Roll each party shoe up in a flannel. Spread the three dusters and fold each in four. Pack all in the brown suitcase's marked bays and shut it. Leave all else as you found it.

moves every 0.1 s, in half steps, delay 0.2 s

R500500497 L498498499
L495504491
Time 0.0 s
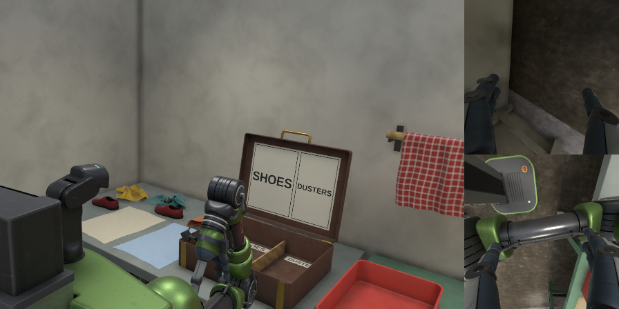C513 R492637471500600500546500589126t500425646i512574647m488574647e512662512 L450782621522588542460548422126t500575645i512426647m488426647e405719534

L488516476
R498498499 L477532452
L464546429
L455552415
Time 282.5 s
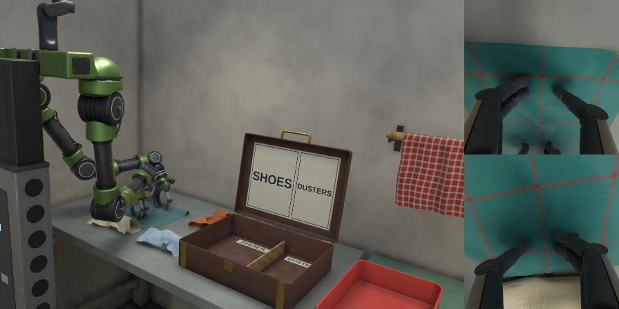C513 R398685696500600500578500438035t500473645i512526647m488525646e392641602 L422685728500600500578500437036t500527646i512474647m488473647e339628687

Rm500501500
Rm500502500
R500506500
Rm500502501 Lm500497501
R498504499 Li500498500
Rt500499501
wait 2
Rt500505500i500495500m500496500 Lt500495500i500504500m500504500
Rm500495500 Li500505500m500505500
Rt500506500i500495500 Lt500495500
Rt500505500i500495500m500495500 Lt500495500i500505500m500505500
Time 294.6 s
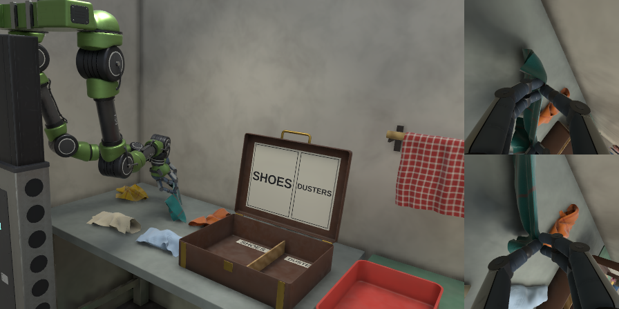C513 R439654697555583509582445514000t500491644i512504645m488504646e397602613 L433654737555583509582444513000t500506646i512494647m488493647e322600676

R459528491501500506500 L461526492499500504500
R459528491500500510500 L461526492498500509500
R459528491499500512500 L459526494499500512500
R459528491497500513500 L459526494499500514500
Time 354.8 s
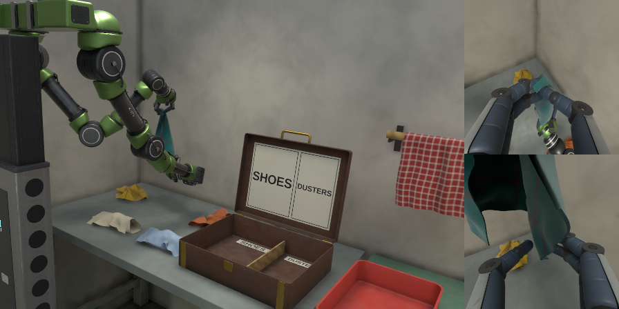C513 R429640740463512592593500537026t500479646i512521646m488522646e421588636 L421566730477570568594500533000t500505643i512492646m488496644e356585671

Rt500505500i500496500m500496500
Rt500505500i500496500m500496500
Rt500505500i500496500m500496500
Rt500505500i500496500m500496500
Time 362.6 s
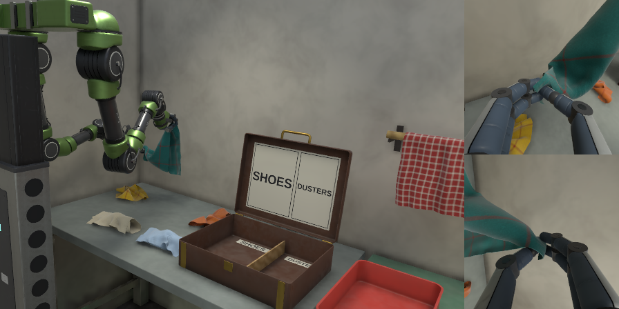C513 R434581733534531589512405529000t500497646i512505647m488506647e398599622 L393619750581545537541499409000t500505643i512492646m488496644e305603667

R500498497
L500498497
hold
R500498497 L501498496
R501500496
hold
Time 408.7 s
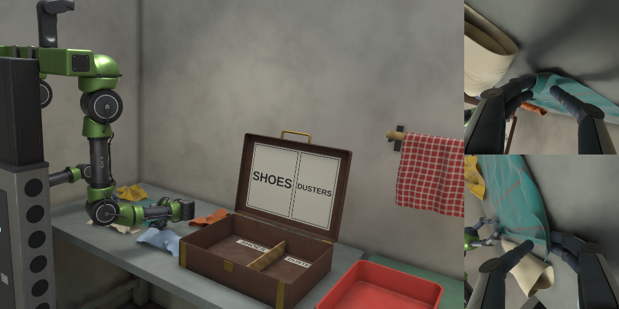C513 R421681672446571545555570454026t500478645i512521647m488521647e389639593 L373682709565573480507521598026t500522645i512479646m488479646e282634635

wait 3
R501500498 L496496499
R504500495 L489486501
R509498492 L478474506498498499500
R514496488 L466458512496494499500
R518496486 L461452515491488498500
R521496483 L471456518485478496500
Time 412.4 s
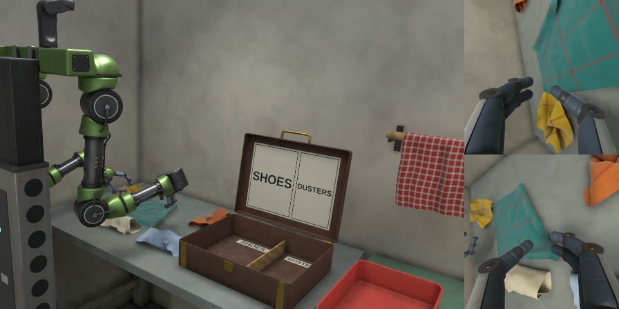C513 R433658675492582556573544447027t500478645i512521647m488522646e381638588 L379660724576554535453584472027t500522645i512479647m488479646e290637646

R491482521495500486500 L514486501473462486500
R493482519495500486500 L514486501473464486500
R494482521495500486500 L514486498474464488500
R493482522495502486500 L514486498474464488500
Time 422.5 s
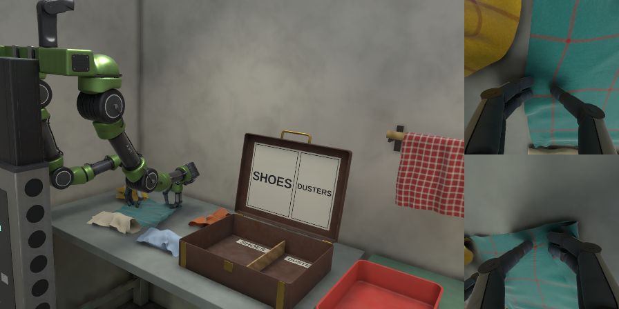C513 R432684732480597514578525443022t500478645i512517645m488517645e416623640 L386685731500600501581501442026t500522645i512480647m488479647e316636676

Ri500511503m500511503 L497506498
Ri500511503m500511503
R505506496i500512503m500512503
R512506494i500512503m500512503
R521506493i500512503m500512503
R525506491i500512503m500512503
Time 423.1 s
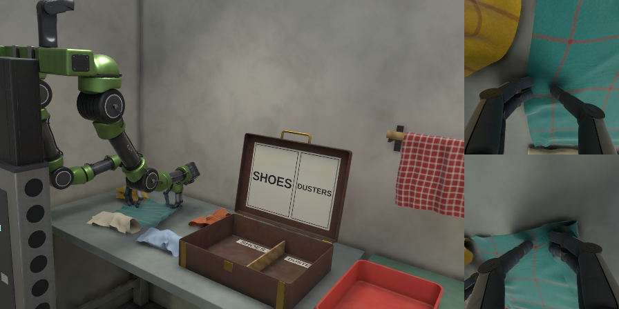C513 R433684732480597514578525443024t500478645i512519646m488519646e416623640 L386685731500600501581500442026t500522645i512479647m488479647e316636676

R525508491i500512503 L500508497
R525508491m500512502
R523508490
R525508491 L497508498
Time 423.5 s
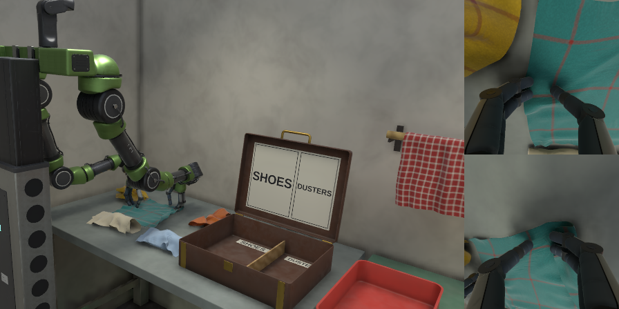C513 R436684732480597514578525443026t500478645i512521646m488520647e418622640 L386685731500600501581500442026t500522645i512479646m488479647e316636676

R525508491i500511502 Lm500496501
R525508491 Li500498501
R525508491m500509502
R525508491
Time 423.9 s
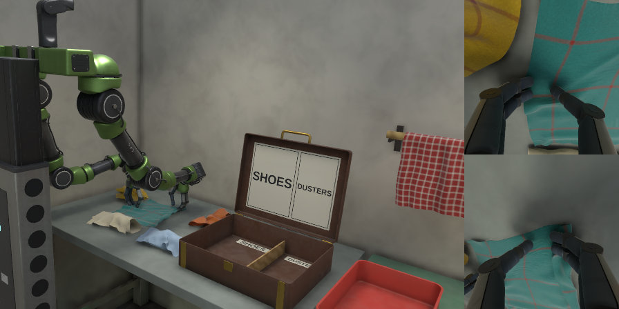C513 R440684731480597514578525443027t500478645i512521647m488522647e420621640 L386685731500600501581500442026t500522645i512479646m488479646e316636676

R525508491
R525508491
R525508491m500508502 Lt500500501
R525508491m500507502
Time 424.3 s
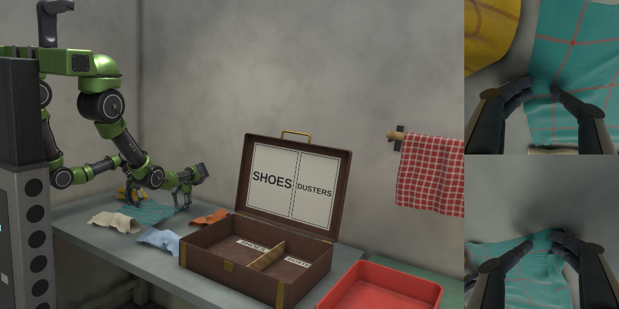C513 R444684730480597514578525443027t500478645i512522647m488523647e422620641 L386685731500600501581500442026t500522645i512479647m488479646e316636676

R519508492
R513508493
R506508495i500509502
Ri500509503m500507503
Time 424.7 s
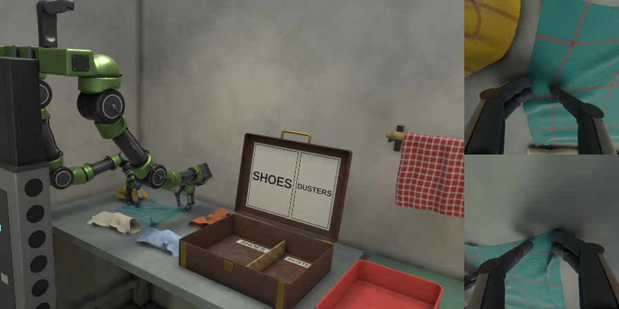C513 R448684729480597514578525443027t500478645i512522646m488522647e424619641 L386685731501600501581500442026t500522646i512479647m488479646e316636676

hold
Rm500507503 L497508498
R506508495t500495501i500515502m500513502 Lt500506500i500493501m500491502
R517506491t500495500i500516501m500514501 Lt500507499i500492500m500490501
R528496484i500517501m500515501 Lt500508499i500491500m500489501
R532478479m500514501 Lt500507500m500488501
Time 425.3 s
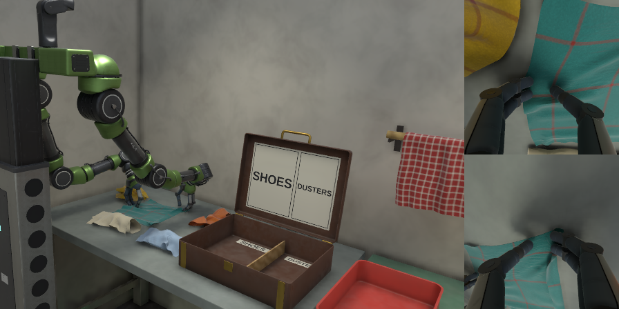C513 R448684729480597514578525443027t500477645i512522647m488521647e424619642 L386685731501600501581500442026t500522646i512479647m488479646e316636676

R527458478 L497502498i500492501m500488502
R516438479501500498500i500498500m500499499 L497494498500500500500t500504501m500489502
R497438475501500496500i500491499m500492498 L498482499501500498500t500499500i500501500m500500501
R477446464502500491500i500489499m500491499 L500466500504500495500t500491498i500508498m500509498
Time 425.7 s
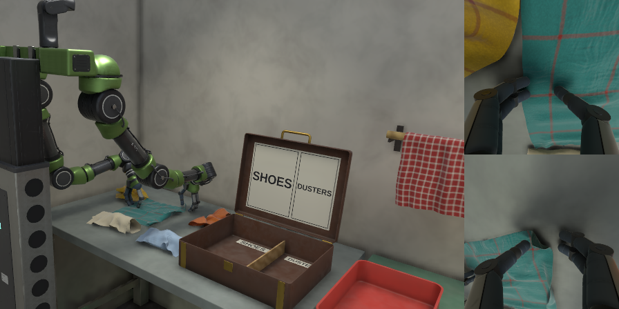C513 R453681726480597514578525443046t500473645i512537648m488535648e426619640 L387685731500600501581500442039t500529645i512472646m488474646e316636676

R461458455504500488500m500494499 L507456501506500495500t500486496i500513497m500516496
R454468449507502485500 L514454501508500493500t500499501i500502501m500502500
R450474446506502482500 L522456502509500495500i500498501
R450476446506502482500m500499500 L526460502511500493500i500495502m500494502
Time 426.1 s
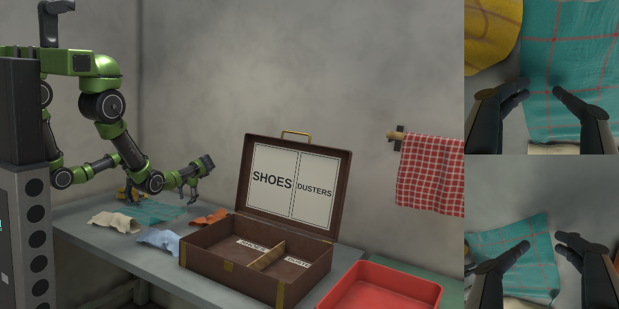C513 R451671721484597516579522443038t500473645i512528647m488528647e421624634 L387681731502600502581500442029t500523644i512476645m488477645e315636675

R450476446506502482500 L529462505511500493500
R450478446506502482500 L532464504511500493500t500501500
R450478446505502484500 L534466506512500491500
R450478446505502484500 L532466504512500491500
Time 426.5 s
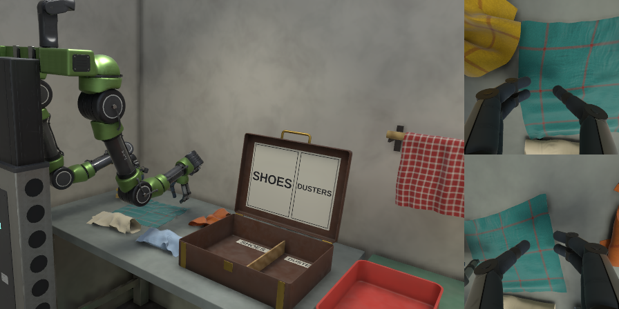C513 R443667712495598520581516443036t500473645i512527647m488526647e411632622 L391674732506600508581500442035t500527646i512475647m488475647e316636675

R450476446506502482500 L532466504512500491500
R449476448506502482500 L533466503512500491500
R449476448506502482500 L535468504512500491500
R449478448505502484500 L535466504512500491500
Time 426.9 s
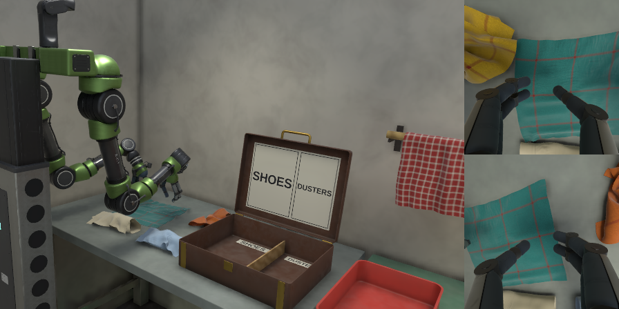C513 R435663703506597523581509442036t500473645i512526647m488526647e401637611 L397668733510598515581500442036t500527646i512474647m488474647e318636676

R457480451505502484500 L532470504509500492500
R463484459504500485500 L525474504508500493500
R475488473 L516484502
R485494486501500496500 L507490501
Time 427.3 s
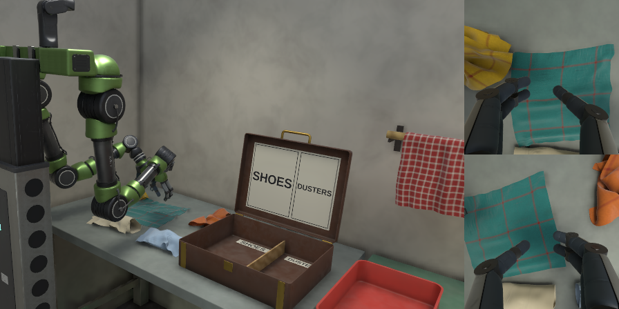C513 R427659694516595527581503442036t500473645i512526647m488526647e393639599 L404662734515597521581500442036t500527646i512474647m488474647e321635677

hold
R497500498
hold
hold
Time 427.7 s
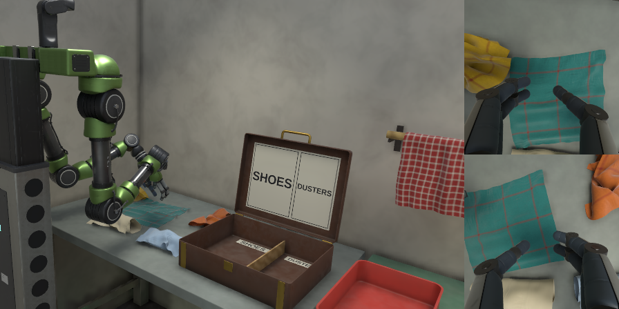C513 R424657691520594528581500441036t500473645i512526647m488526647e391639594 L406660735517596523581500442036t500527646i512474647m488474647e322635677

hold
R489506501496498502500 L504506498499500502500
R478514503495496504500 L511516499496498502500
R462526506489492507500 L521526499491498505500
R451534508485490509500 L528534499488496509500
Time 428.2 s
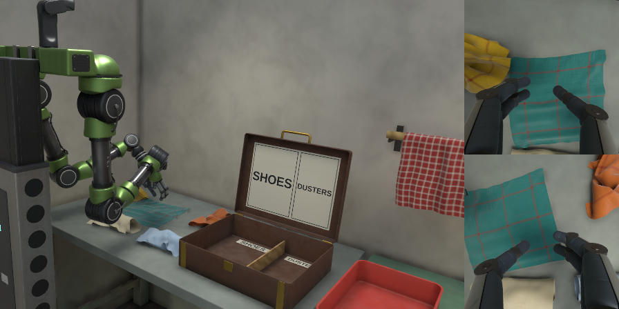C513 R423658691520594527581500442036t500473645i512526647m488526647e391639594 L406660735516596523581500442036t500527646i512474647m488474647e322635677

R444540510484488511500 L532538497487496510500
R443542512483488512500 L534542498487496510500
R440542512483488512500 L532542497487496507500
R440542512481488511500 L532542497487496507500
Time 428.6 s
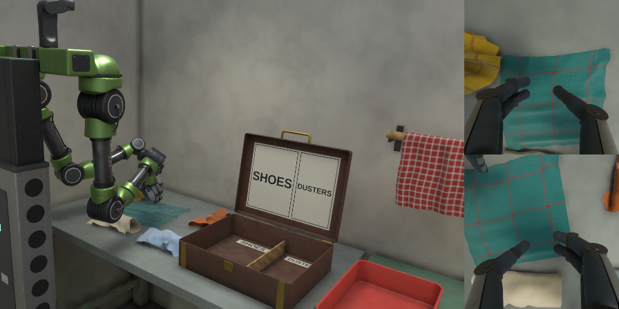C513 R415664692513597520585499447036t500473645i512526647m488526647e391639596 L411667735511598516583500444036t500527646i512474647m488474647e326633680

R444546510483488509500 L528544496485496509500
R450550509484490511500 L526546500487496507500
R458556508484492511500 L520548500488498509500
R467560507485494509500 L514550498489500507500
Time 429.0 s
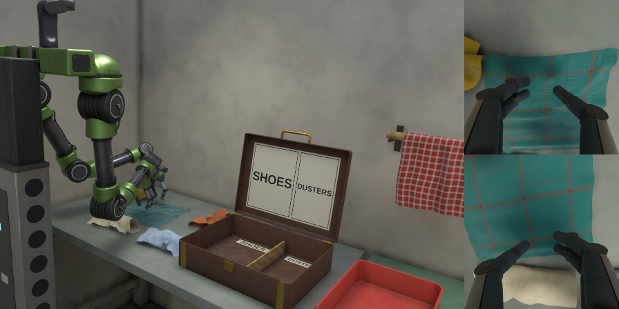C513 R405672694506599510588499453036t500473645i512526647m488526647e392639600 L417675734505600508584500446036t500527646i512474647m488474647e332630684

R477554507488496506500 L510542497491500505500
R485544503491496505500 L505532496492500504500
R492524501 L503518500
R496510499
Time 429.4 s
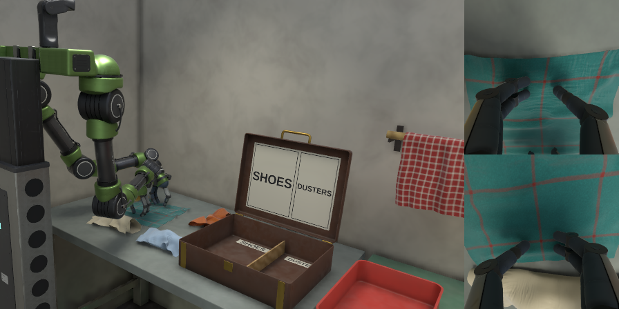C513 R399682696501600501590500456036t500473645i512526647m488526647e393638604 L419683734501600502584500446036t500527646i512474647m488474647e337627688

hold
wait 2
R498502499 L498500499
R498504499 L498504499
R498506499 L498508499
